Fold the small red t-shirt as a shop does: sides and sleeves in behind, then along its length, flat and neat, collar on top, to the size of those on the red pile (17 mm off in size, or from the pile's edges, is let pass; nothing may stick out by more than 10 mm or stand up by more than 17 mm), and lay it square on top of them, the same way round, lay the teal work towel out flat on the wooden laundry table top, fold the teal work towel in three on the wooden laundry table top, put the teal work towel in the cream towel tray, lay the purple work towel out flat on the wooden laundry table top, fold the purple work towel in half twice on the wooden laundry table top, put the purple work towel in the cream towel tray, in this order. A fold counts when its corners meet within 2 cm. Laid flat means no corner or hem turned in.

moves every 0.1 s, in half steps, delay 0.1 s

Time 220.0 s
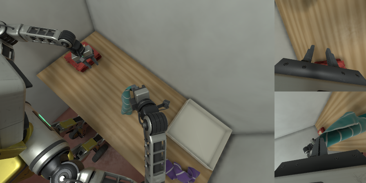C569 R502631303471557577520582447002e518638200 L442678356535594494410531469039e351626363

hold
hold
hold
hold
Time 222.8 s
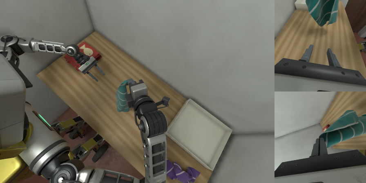C569 R498617304470551581518586452002e519635204 L452687340565559453433515427047e345647362

R495484502504500502500 L516504474478498491500
R496484500 L516504474478498491500
R496484500502502501500 L515504476481498490500
R495484502502502501500 L512502477484500492500e506522497
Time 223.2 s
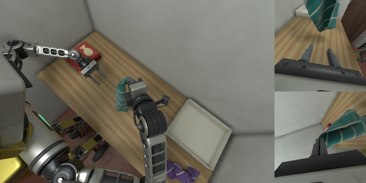C569 R497613304469549581517587454002e519634206 L456688334571544445436506423048e346654361

R495486502504500500500 L514502478484500492500e511520497
R497488501 L513502480487500491500e507524495
R497490501 L511502483489500492500
R496490500 L510500485490500493500
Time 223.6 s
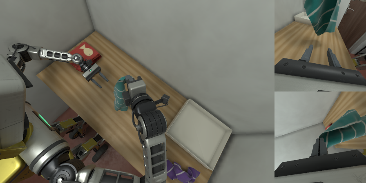C569 R496610305470548583517588455002e519633207 L459689329574532440437502423048e348659360

R497492501502500501500 L507500486491500495500
R500494500
R500498500 L501500498
hold
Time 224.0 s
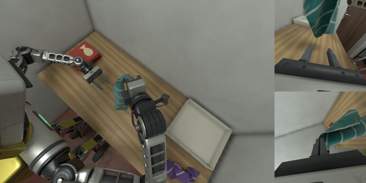C569 R495609305469547583516588456002e519633207 L461689326575526439437499423048e348663359

hold
hold
hold
hold
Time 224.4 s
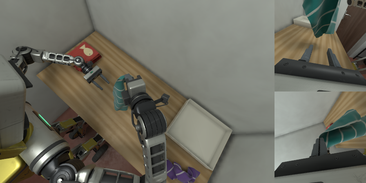C569 R495609305469547583516588456002e519633207 L461689326575526439437499423048e349663360

hold
hold
hold
hold
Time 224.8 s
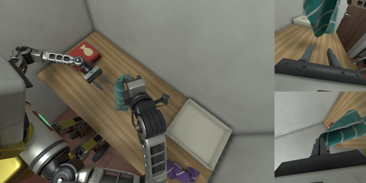C569 R495609305469547583516588456002e519633207 L461689326575526439437499423048e349663360

hold
hold
hold
L505492494498506499500
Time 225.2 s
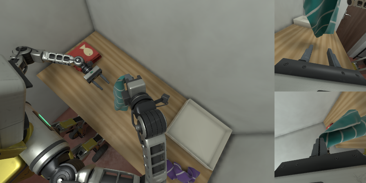C569 R495609305469547583516588456002e519633207 L461689326575526439437499423048e349663360

L510484489499512497500
L515478485497516496500
L516476482497516496497
L518476478497518496500
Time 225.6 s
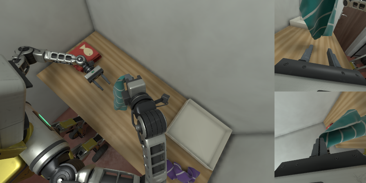C569 R495609305469547583516588456002e519633207 L463686324570524433431499428048e353663360

L520478474496518498500
L524482472496514498500
L525488470499512497500
L526494468501508498500
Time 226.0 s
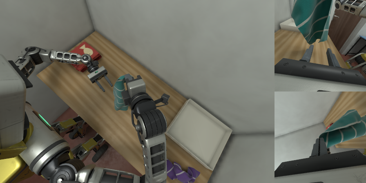C569 R495609305469547583516588456002e519633207 L467681319562521424422499437045e361663360

L525498466500506500500
L524502467
L524504467500502500500
L523504469500502500500
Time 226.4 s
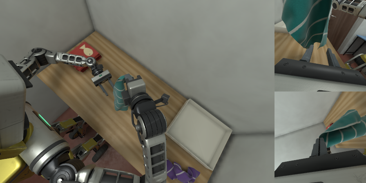C569 R495609305469547583516588456002e519633207 L472681312558521421419500441045e369664359

L519504472
L515504476
L513502480
L508502489
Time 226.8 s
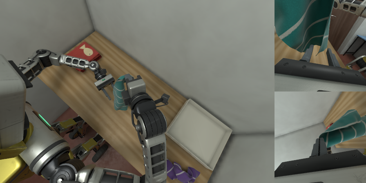C569 R495609305469547583516588456002e519633207 L477682306557521420419500442045e374665358

hold
hold
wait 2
L500500500500502500480
hold
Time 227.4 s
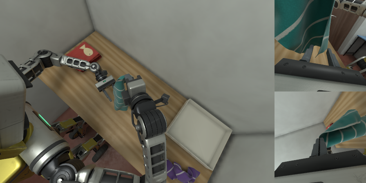C569 R495609305469547583516588456002e519633207 L478682304557521421419500442045e375665358

hold
hold
L500500500500498500484
hold
